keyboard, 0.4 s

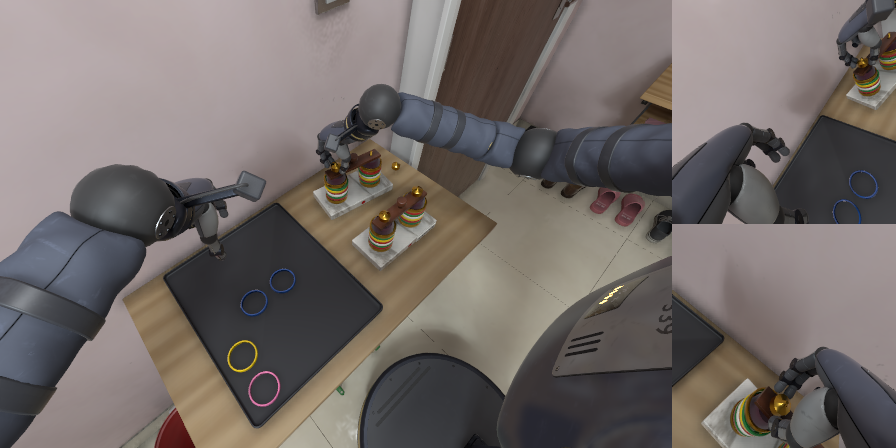R -18 511 529, 1 100 0, -72 1 69, 26, tips 13 26 124, 23 67 125, 6 66 125, -10 43 56, -22 42 51. L -198 393 265, 0 100 0, 27 0 -96, 64, tips 15 -7 124, 24 -86 126, 6 -86 126, -10 -40 66, -21 -38 59. Base. Camera 645, -3 82 57, 100 3 0

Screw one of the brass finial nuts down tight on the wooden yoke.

R> d1 r1 q43 z2 thumb 2 0 0 middle 0 2 0 ring 0 -3 8 little 0 -2 6 L> x1
